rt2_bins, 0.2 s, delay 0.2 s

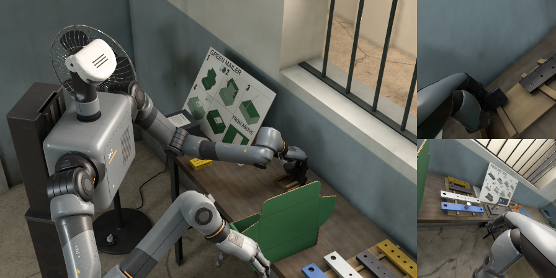R 541 -264 229, 0 0 -100, 100 0 0, 96, tips 17 -13 122, 29 106 123, 6 107 125, -18 107 121. L 628 350 40, 4 4 -100, -76 -64 -5, 13, tips 17 -35 122, 25 -62 124, 6 -66 124, -14 -63 121. Base. Camera 692 -1267 1414, -18 77 -61, 98 22 -1

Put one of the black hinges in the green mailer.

0 128 128 128 128 128 128 0 128 128 128 128 128 128 128 128 128 128 128 128 127 127 129 130 127 128 245 128 127 128 128 129 128 128 128 128 128 128 128 128 128 128
